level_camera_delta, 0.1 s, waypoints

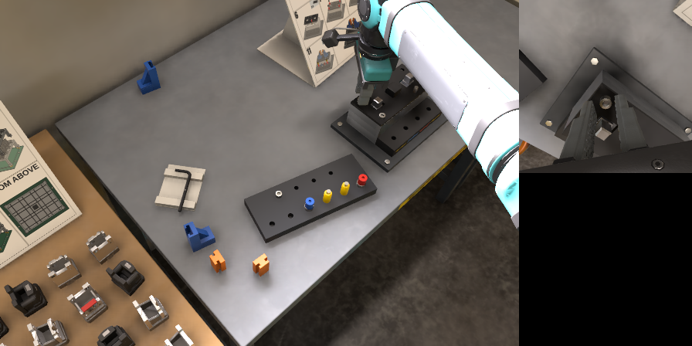R 214 720 659, 0 100 1, -4 -1 100, 22. Camera 823, 0 84 54, 100 0 0

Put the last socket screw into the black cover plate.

R494479494500500500500
